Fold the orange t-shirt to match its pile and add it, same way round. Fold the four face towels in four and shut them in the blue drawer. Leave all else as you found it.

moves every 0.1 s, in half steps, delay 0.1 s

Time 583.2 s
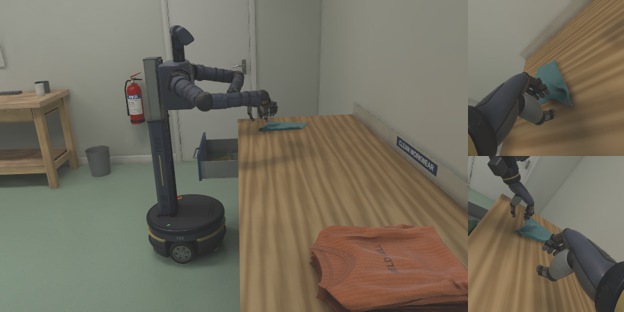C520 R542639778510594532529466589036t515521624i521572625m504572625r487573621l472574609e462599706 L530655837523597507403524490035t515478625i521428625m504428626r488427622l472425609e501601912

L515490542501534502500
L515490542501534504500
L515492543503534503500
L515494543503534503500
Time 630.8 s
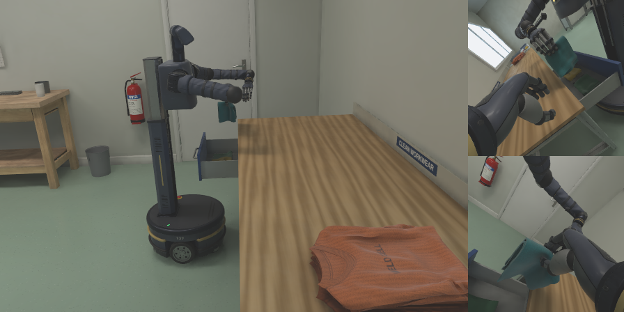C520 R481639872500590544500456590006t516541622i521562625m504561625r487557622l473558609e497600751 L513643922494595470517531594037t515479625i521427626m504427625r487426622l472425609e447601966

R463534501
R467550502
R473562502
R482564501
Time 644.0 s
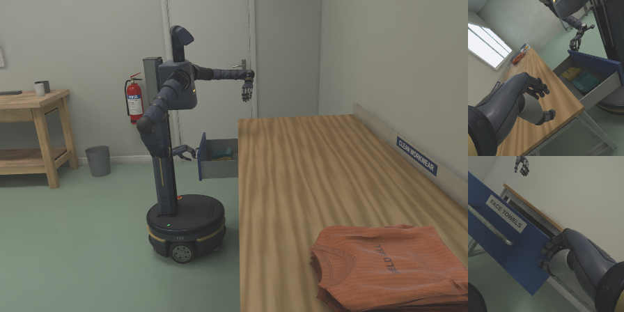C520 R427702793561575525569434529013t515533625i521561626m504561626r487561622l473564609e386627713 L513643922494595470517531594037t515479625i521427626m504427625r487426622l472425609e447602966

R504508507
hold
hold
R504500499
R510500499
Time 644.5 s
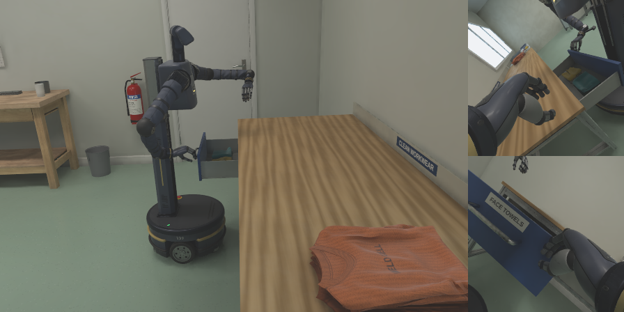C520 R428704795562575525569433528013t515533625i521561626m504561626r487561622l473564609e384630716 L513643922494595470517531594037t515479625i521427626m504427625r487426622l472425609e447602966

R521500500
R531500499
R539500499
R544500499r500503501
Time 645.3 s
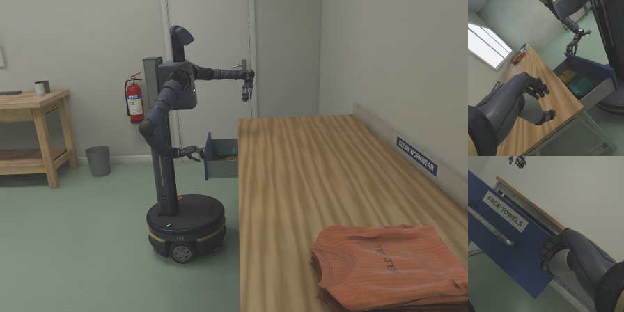C520 R441704795562574525569433528013t515533625i521561626m504561626r488559621l473564609e388632715 L513643922494595470517531594037t515479625i521427626m504427625r487426622l472425609e447602966

R546500499r499505501
R546500499
R544500499r499505501e522508496
R544498499r499505501
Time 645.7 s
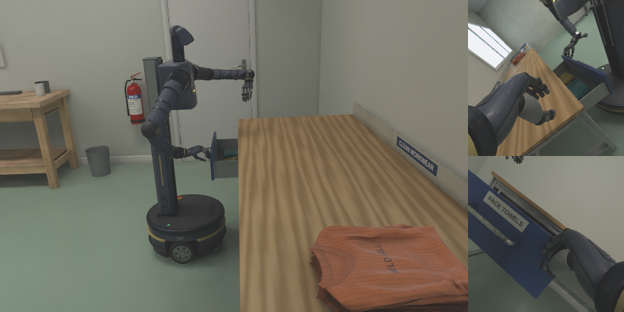C520 R450704795562575525569433528013t515533625i521561626m504561626r488560621l473564609e390633715 L513643922494595470517531594037t515479625i521427626m504427625r487426622l472425609e447602966

R544498499
R544500501
R546498501
R544498501r500505501
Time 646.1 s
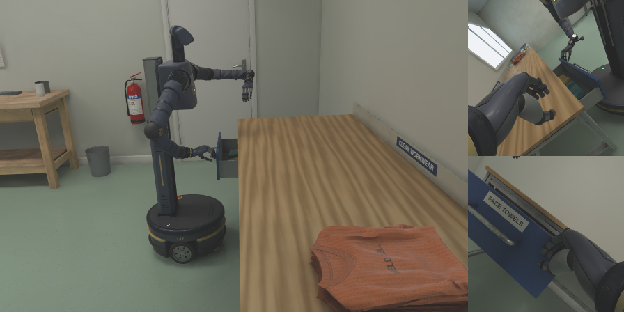C520 R459704795562575525569433528013t515533625i521561626m504561626r487561621l473564609e394635715 L513643922494595470517531594037t515479625i521427626m504427625r487426622l472425609e447602966

R544498501
R544500499
R544500499r500505502
R544500501
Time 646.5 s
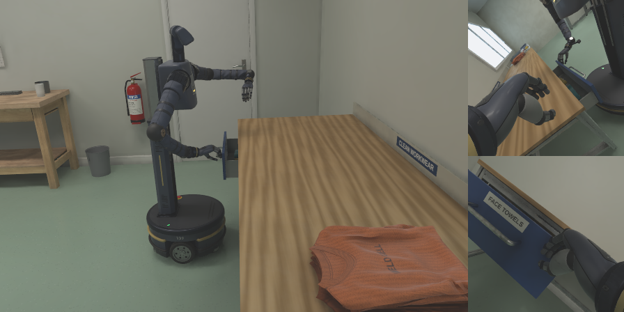C520 R468704795562574525569433528013t515533625i521561626m504561626r488562621l473564609e397638716 L513643922494595470517531594037t515479625i521427626m504427625r487426622l472425609e447602966

R546500501
R544500501r499503501
R544500499
R544500499
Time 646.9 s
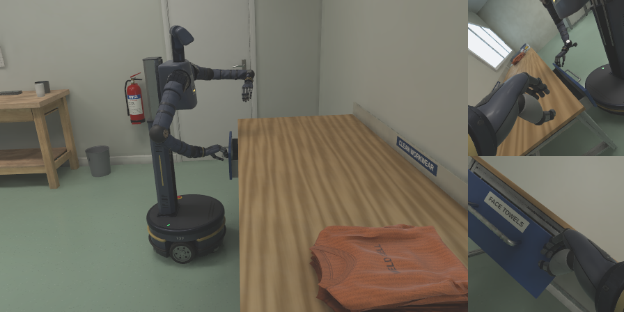C520 R477704795562574525569433528013t515533625i521561626m504561626r488563622l473564609e400640717 L513643922494595470517531594037t515479625i521427626m504427625r487426622l472425609e447602966

R542500500r500502500
R535500500r500502500
R527500498
R516500499r500502500
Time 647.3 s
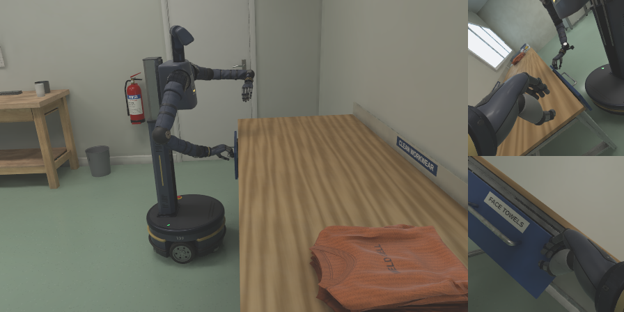C520 R485704796562574525569433528013t515533625i521561626m504561626r488562622l473564609e403642718 L513643922494595470517531594037t515479625i521427626m504427625r487426622l472425609e447602966

R508500500
hold
Rr499502501
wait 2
R504500501
R506502500e510500497
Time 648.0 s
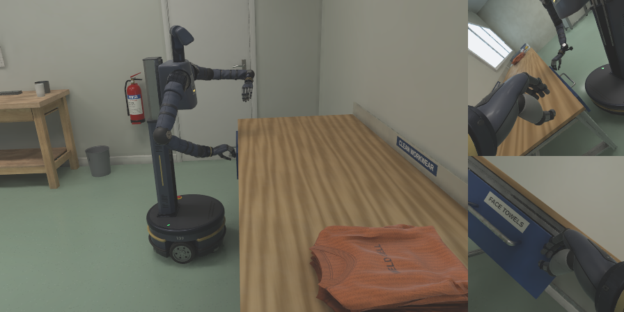C520 R487704796562574525569433528013t515533625i521561626m504561626r487562622l473564609e404643719 L513643922494595470517531594037t515479625i521427626m504427625r487426622l472425609e447602966

R510502499
R512502498
R515500500
R515500500
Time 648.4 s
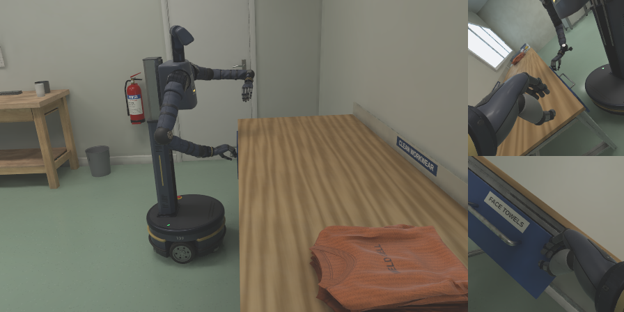C520 R489704796562574525569433528013t515533625i521561626m504561626r487561622l473564609e405643719 L513643922494595470517531594037t515479625i521427626m504427625r487426622l472425609e447602966

R513500500r500503501
R512502498
Rr499506502
Rm500501500r499507502
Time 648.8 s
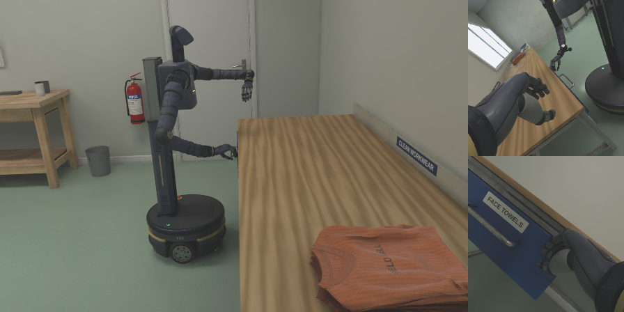C520 R490703796563574524569433528012t515533625i521561626m504560625r488558621l473564609e405644719 L513643922495595470517531594037t515479625i521427626m504427625r487426622l472425609e447602966

Rr499508502
L502500499
Rr499509502 Lt500504500i500497500m500497500r500497500l500496500
R504502499m500502501r498510502 Lt500512500i500488500m500488500r500488500l500488500
R495502497r498510503 Lt500520500i500480500m500481500r500481500l500481498
R482498497r498510503 Lt500525500i500475500m500477501r500478500l500479494
R467496495m500499500 Lt501522498i500479498m500478500r500481500l500484493
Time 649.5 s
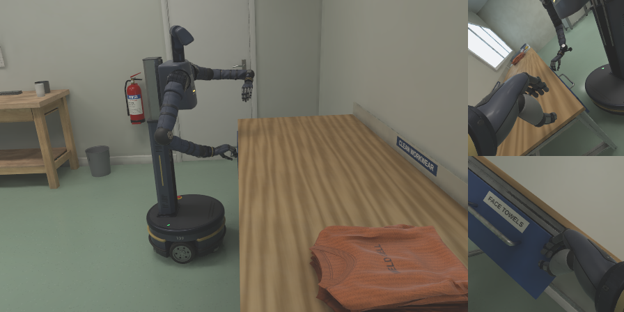C520 R489704795562574524569433528013t515533625i521561626m504561626r487561622l473564609e405643719 L513643922494595470517531594059t515490625i521416626m504416625r487415622l472412609e446602966

R454494493r500501500 Li500488498l500490495
R451494490t500496500i500503500m500503500r501498498l500503500 Lr500492499l500496498
R451492490t500488500i500512500m500512500r501505498l500510500
R453492489t500480500i500520500m500517500r501510499l499518500 L502500499l500499500
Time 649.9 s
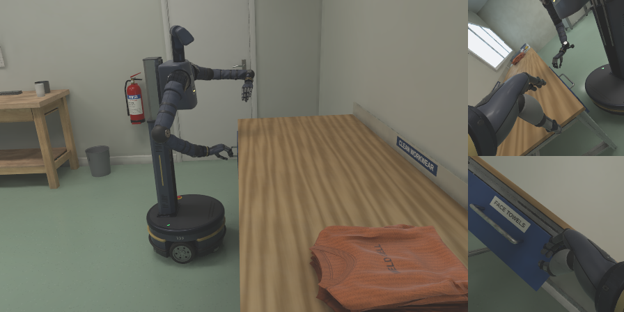C520 R481702794562575525569433528014t515533625i521561625m504561626r487567623l473564609e402639716 L513643922494595470517531594096t516511623i521396625m504394626r487396622l472396602e447602966

R455490489t500475500i500525500m500520500r501517500l500521500 Lr500499500
R456488486t500473499i500526499m500523500r501521500l500521498
R456486486t500476499i500523499m500527500r500526501l501520494 L498500501
R457486484t500481498m500522499r500523499
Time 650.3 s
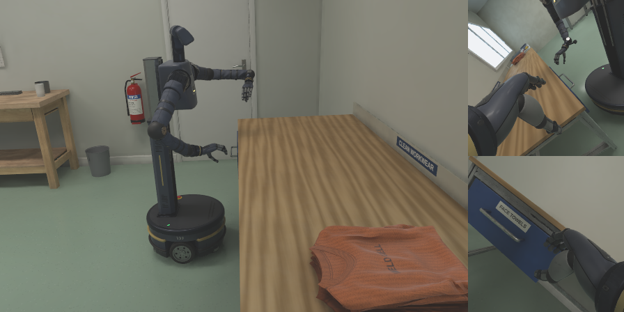C520 R471700791562575525569433528065t515506625i521589626m504584626r488584622l472588609e398634712 L513643922494595470517531594096t515512623i521395624m504394625r487393621l472397603e447602966

R458484479l500508496
R460482479t500496499i500504499l499507497
R460480477l499506497
R460480477
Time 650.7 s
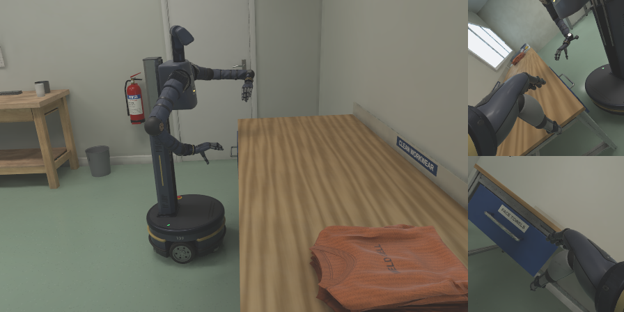C520 R462696787562575525569433528096t515488623i521604625m504606625r488606621l473601604e396627708 L513643922494595470517531594096t515512623i521395624m504394625r487393621l472397603e447602966

R464482477
R470484478
R478488484
R486490489
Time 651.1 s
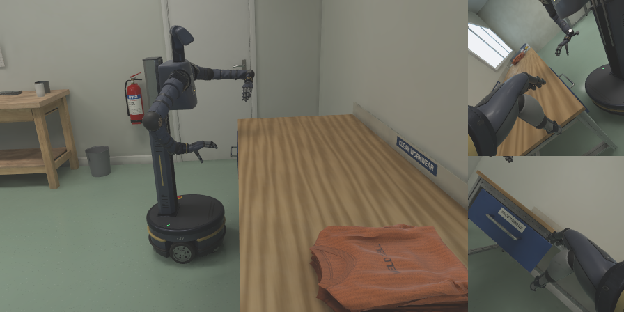C520 R454692782562575525569433528096t515488623i521606624m504606625r488607621l472605602e397619704 L513643922494595470517531594096t515512623i521395624m504394625r487393621l472397603e446602966

hold
R498498499
hold
hold
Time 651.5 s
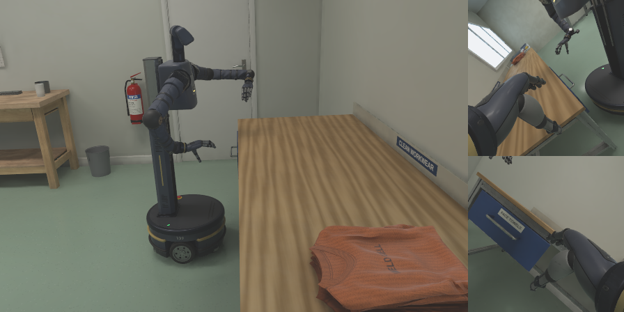C520 R452691780562575525569433528096t515488623i521606624m504606625r488607621l472605602e397617703 L513643922494595470517531594096t515512623i521395624m504394625r487393621l472397603e446602966

hold
hold
hold
hold
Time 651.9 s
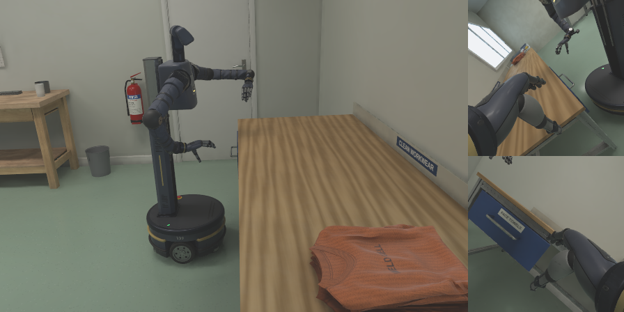C520 R452691780562575525569433528096t515488623i521606624m504606625r488607621l472605602e397617703 L513643922494595470517531594096t515512623i521395624m504394625r487393621l472397603e446602966

hold
hold
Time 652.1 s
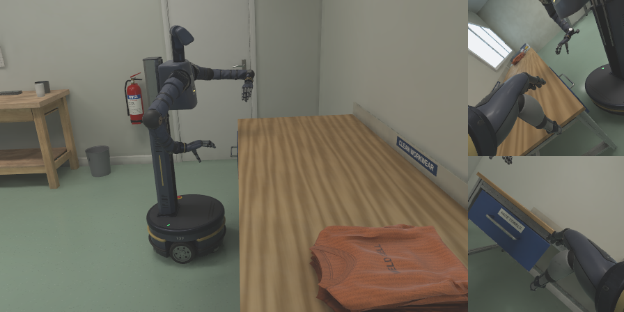C520 R452691780562575525569433528096t515488623i521606624m504606625r488607621l472605602e397617703 L513643922494595470517531594096t515512623i521395624m504394625r487393621l472397603e446602966

hold
hold
hold
hold
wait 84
done
